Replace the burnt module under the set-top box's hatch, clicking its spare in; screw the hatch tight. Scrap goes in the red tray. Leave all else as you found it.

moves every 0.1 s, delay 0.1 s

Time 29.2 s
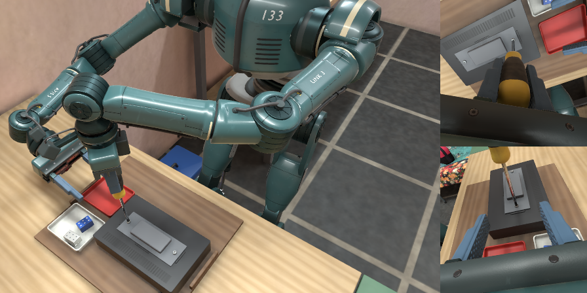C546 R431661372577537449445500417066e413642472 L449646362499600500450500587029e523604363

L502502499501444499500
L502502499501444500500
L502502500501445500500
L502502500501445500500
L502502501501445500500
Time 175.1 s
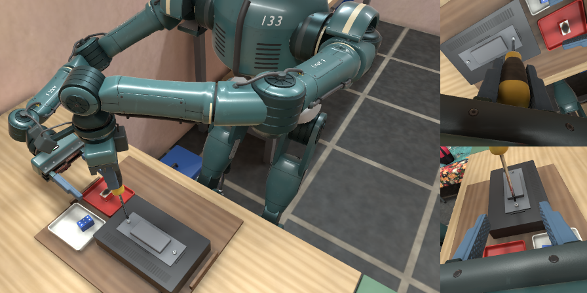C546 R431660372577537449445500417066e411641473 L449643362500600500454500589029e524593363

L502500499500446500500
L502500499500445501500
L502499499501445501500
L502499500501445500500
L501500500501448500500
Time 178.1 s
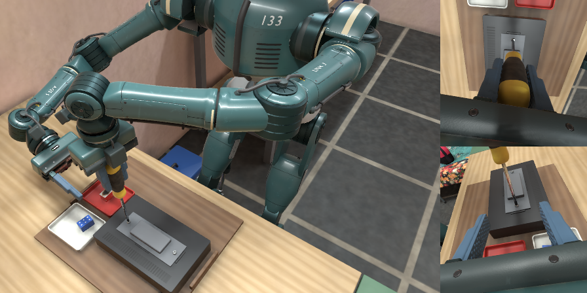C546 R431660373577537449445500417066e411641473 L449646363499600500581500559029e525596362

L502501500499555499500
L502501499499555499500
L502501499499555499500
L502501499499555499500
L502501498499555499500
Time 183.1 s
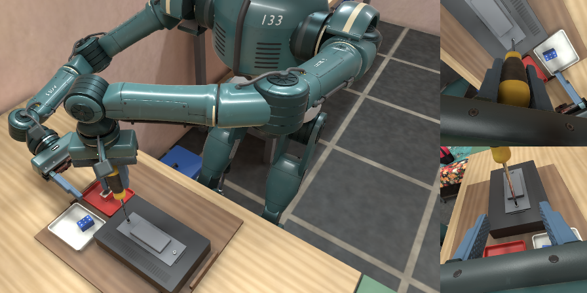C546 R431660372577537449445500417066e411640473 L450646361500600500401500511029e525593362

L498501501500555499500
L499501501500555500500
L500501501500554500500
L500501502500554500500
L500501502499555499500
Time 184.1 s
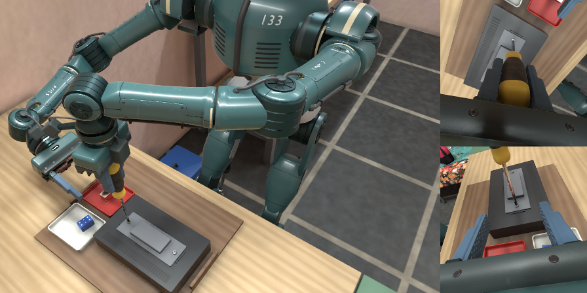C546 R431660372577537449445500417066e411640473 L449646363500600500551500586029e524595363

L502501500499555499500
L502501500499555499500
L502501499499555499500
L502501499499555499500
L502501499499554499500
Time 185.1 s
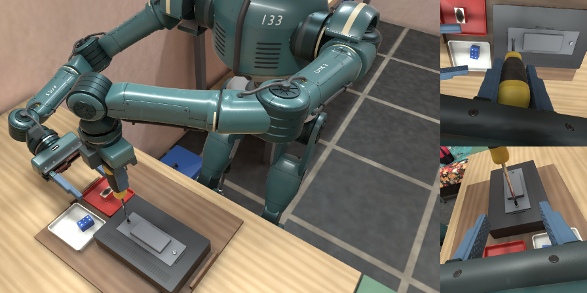C546 R431660373577537449445500417066e411640473 L451646363499600500556501417029e526597361

L500499498499532499500
L500496499499513500500
L500492499
L500489500500496500500
L499493502500478500500
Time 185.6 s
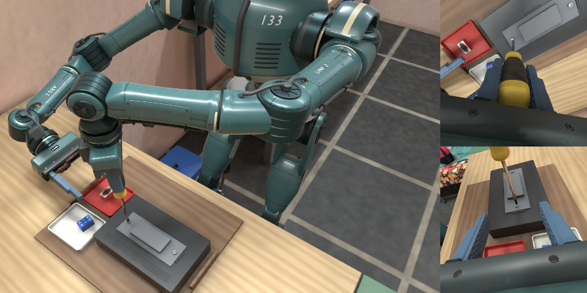C546 R431660372577537449445500417066e411640473 L451644362500600500521500402029e526595361

L499497502500458500500
L499500502500447500500
L499500501501445501500
L499500501501445501500
L499499501500445500500
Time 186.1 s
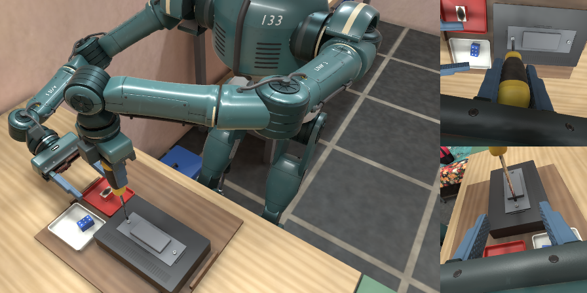C546 R431660372577537449445500417066e411640473 L450643363500600500585500447029e525595362

L498499501500445500500
L498500500500445500500
L498500500500445501500
L498500500500445501500
L498500499501446501500
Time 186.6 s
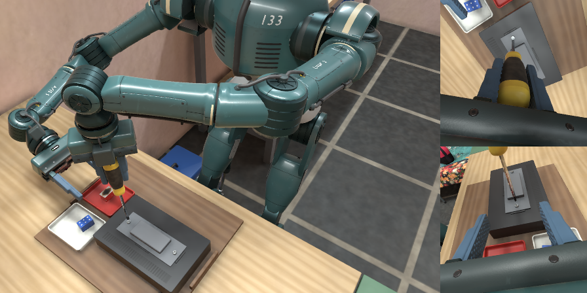C546 R431660372577537449445500417066e411640473 L449643363500600500590500544029e524594363

L499500499501446500500
L499500499500445500500
L499499499500445500500
L500499498500445501500
L500500497500445501500
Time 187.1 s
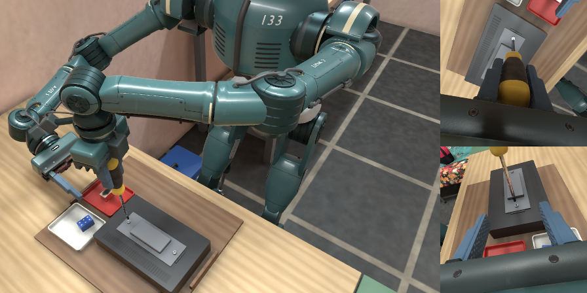C546 R431660372577537449445500417066e411640473 L449643363500600500513500599029e524593363

L501500498500445500500
L501500499501445500500
L501499499501445500500
L501499498500445500500e500494501
L501499499500445500500
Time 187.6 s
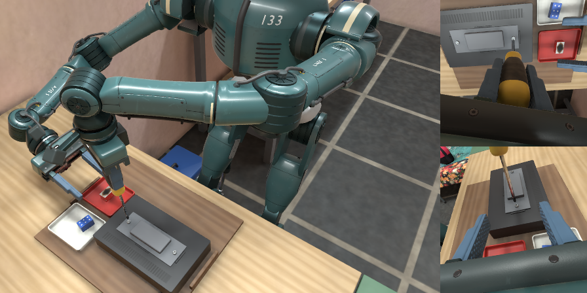C546 R431660372577537449445500417066e411640473 L449643362500600500423500564029e524592363

L501500500500445500500
L502500499500445500500
L502500499500449500500
L502500500500468501500
L501500501500488500500
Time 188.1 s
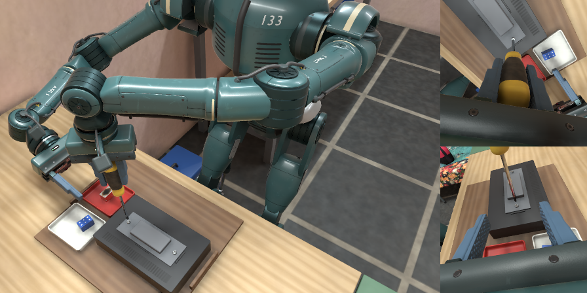C546 R431660372577537449445500417066e411640473 L450643361500600500403500475029e525590363

hold
hold
L499503500
L499507500500499501500
L499508500
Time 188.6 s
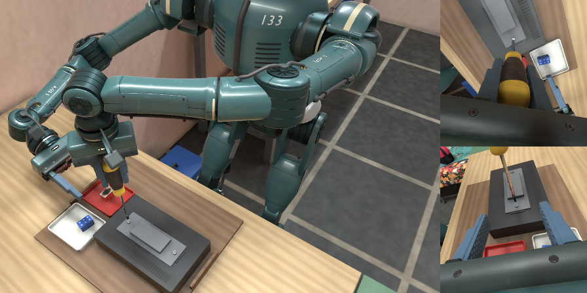C546 R431660372577537449445500417066e411640473 L450644362500600500404500471029e525591363

L500507500500504500500
L500504500500523499500
L499502500500542500500
L498501500500553500500
L498501501500555500500
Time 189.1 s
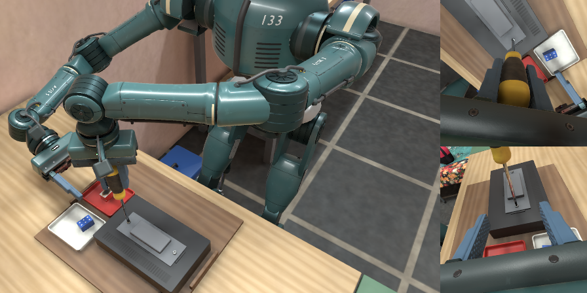C546 R431660372577537449445500417066e411640473 L450646362500600500401500511029e525593363

L498501501500555500500
L499501502500555500500
L499501502500555500500
L499501502500556500500
L500501502500556499500
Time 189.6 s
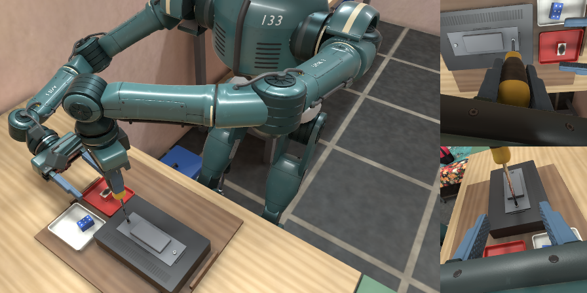C546 R431660372577537449445500417066e411640473 L449646362500600500456500590029e524594363

L500501502500555499500
L501501501500555499500
L501501501500555500500
L502501501500555500500
L501501501500556499500
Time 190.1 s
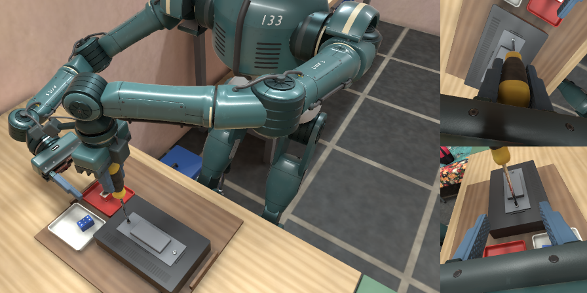C546 R431660373577537449445500417066e411640473 L449646363499600500552500585029e524595363

L501501501499556499500
L502501500499555499500
L502501500500555500500
L502501499500555500500
L502501499499556499500
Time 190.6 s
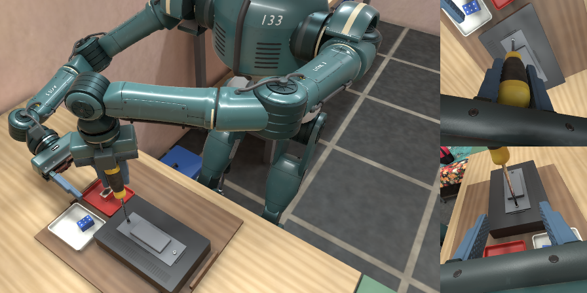C546 R431660372577537449445500417066e411640473 L450646364500600501600500502029e525596362

L501501499499556499500
L501501499499557500500
L501501498499553500500
L501501499499535500500
L500501499499515500500
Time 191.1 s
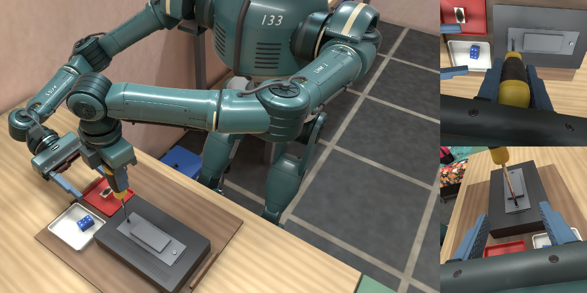C546 R431660372577537449445500417066e411640473 L451646363500600501561500421029e526596362

hold
hold
L500501500499496500500
L500501500500490500500
L500497500500491500500
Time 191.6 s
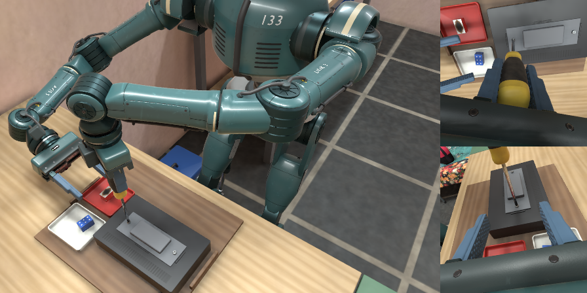C546 R431660372577537449445500417066e411640473 L451646363500600500560500420029e526596362

L500492500
L500485500
L499483500500496500500
L499488500500478500500
L499495501500459500500
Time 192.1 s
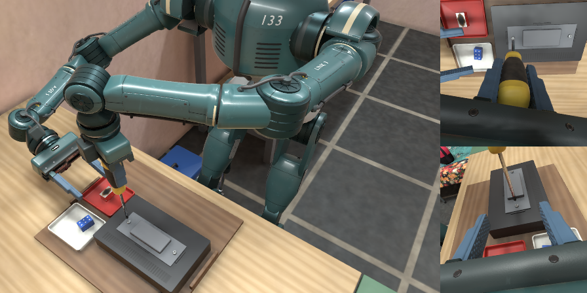C546 R431660372577537449445500417066e411640473 L450641363500600500569500428029e525593362

L499499502500449500500
L498500501500447501500
L498500500500447501500
L498500500500447500500
L498500500501447500500
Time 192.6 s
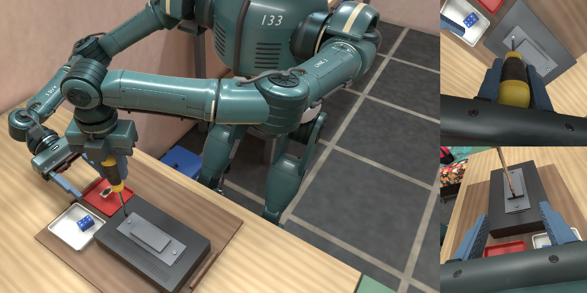C546 R431660372577537449445500417066e411640473 L450640363500600500599500511029e524592363

L499500499500447501500
L499499498500447501500
L499499499500447500500
L499500499501447500500
L499500499500447500500
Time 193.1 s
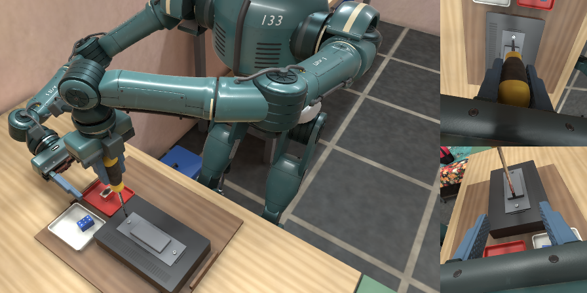C546 R431660372577537449445500417066e411640473 L449640363500600500547500588029e524592364

L500500498500447501500
L501500499501450501500
L505499501503465502500
L511499504506483503500e519499486
L517499507509491506500e529500479
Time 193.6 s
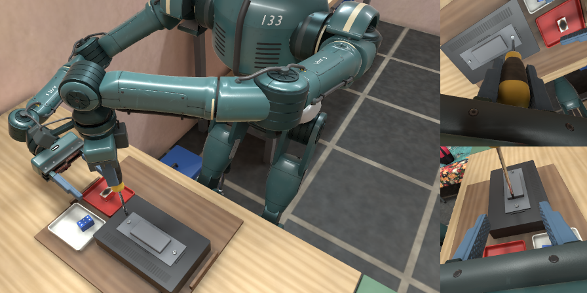C546 R431660372577537449445500417066e411640473 L450640363498600502470497595029e528591361

L522498509512490508500e537505475
L524497510514489509500
R501498501500500500490 L524497510514489509500
R509493503501500501500 L524497510513489509500
R518486507502500502500 L524497510513489509500
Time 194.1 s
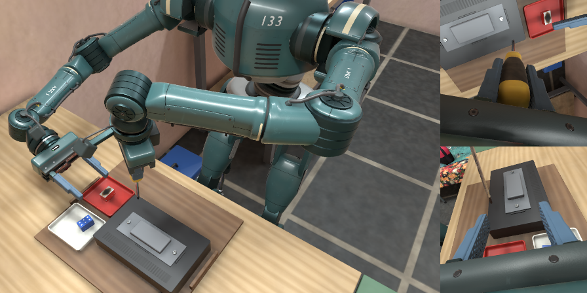C546 R431660373577537449445500417056e410640474 L462639368480596522455472585029e549596349

R528477511502500503500 L524497509513489509500
R535470513502500504500 L524497508513489510500
R539467515502500504500 L524496509514489510500
R539467515503500504500 L524496509514490509500
R539467515503500503500 L524496508513490509500
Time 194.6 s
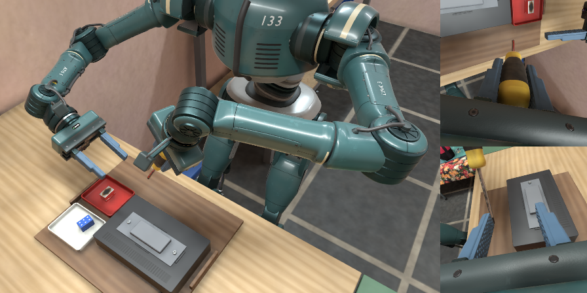C546 R448647379574544450444499417056e406634482 L474638373458583537447445565029e573604345

R540466515503500503500 L524496508513489509500
R541467515503500504500 L524496507513489509500
R542471512502499504500 L522496507512490508500
R543487500502499503500 L517498505509493506500
R542505489 L511498503506495504500
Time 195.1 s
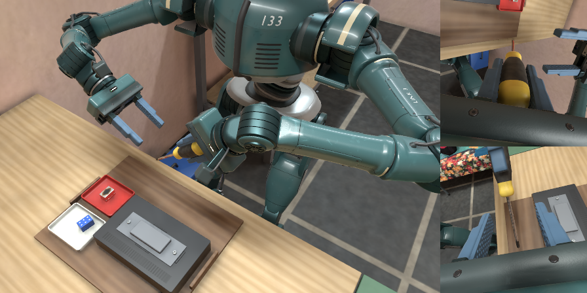C546 R470631387571552452444499417056e404627477 L486635377438566543447425540029e596610348

R534514485 L505499501
R525514486 L502500501501499501500
R516512489
R512510492
R507506495
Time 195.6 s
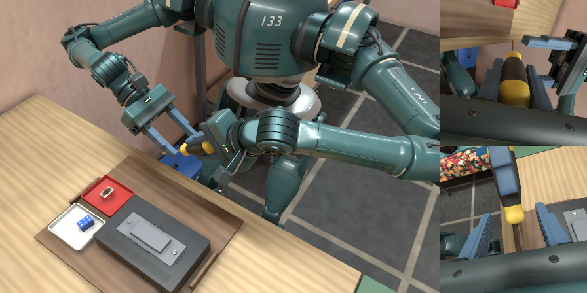C546 R484637380571553453445500417056e408630466 L488635378435562543448422535029e599611349

hold
hold
R499500500500501500460
R500500500500501500460
R500500500500500500460
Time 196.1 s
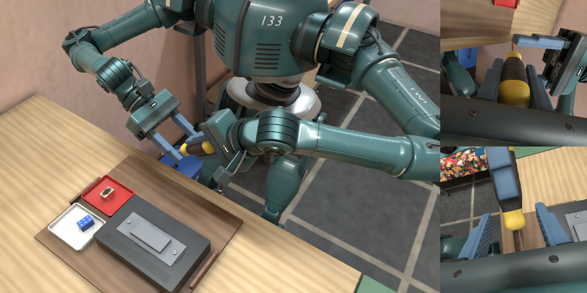C546 R486638379570553452444500417048e408631466 L488635378435562543448422535029e598611349

R500500500500500500460
R500499500500500500465
hold
hold
R500500500
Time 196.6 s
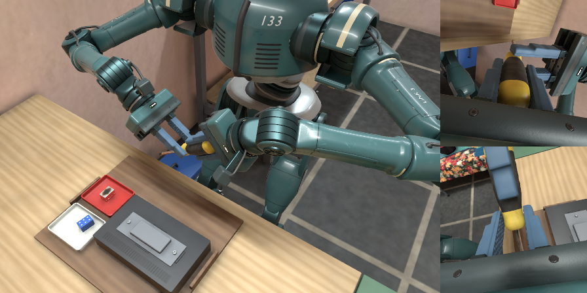C546 R486638379570553452444500417026e408631466 L488635378435562544448422535029e598611349

hold
hold
L500500500500500500527
hold
hold
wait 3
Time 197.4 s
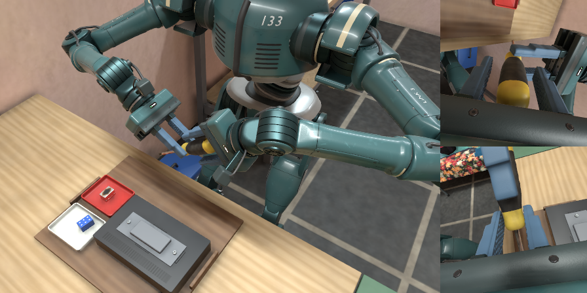C546 R486638379570553452444500417026e408631466 L488635378435562544448422535056e598611349

L503496497
L510490493
L519482487
L527475482
R500504500501500502500 L531471479
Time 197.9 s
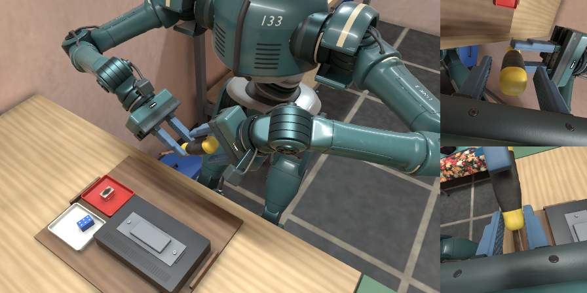C546 R486638379570553452444500417026e408631466 L496628373435562543448422535056e605609351

R499512500503500505500 L531470479
R498522500506500508500 L526474483
R497531501508499511500 L519482487
R496536501509499514500e502493487 L512489492
R496537501510500515500
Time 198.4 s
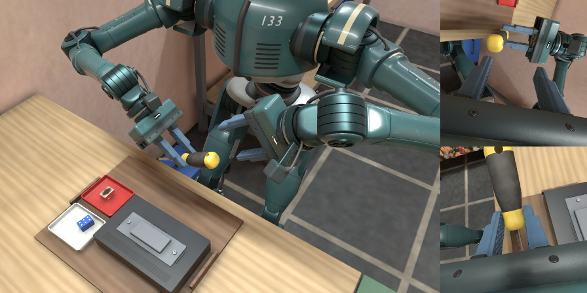C546 R484650379561568459445500417026e409629462 L508617365435562543448422535056e613605356

R496538501510500515500
R496539502510499515500
R495539502510499515500
R495539502510500515500
R496540501508500512500
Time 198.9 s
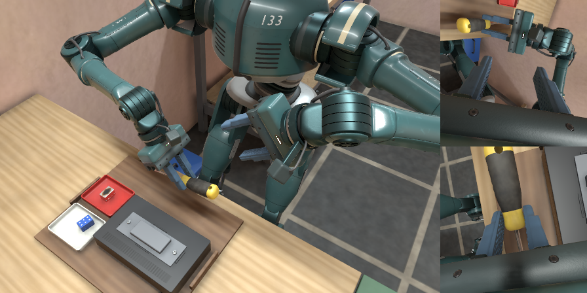C546 R482671380539588474445500416026e413629452 L508617365435562543448422535056e613605356

R498541501505500507500
R499537501502500504500
R500527501
R500517500
R500511500
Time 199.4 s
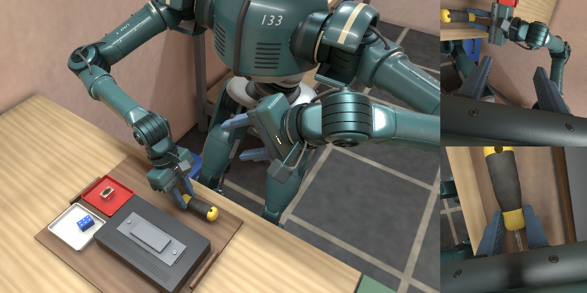C546 R481688380532592478445499417026e416634450 L508617365435562544448422535056e613605356

R500507500500500500524
hold
hold
hold
hold
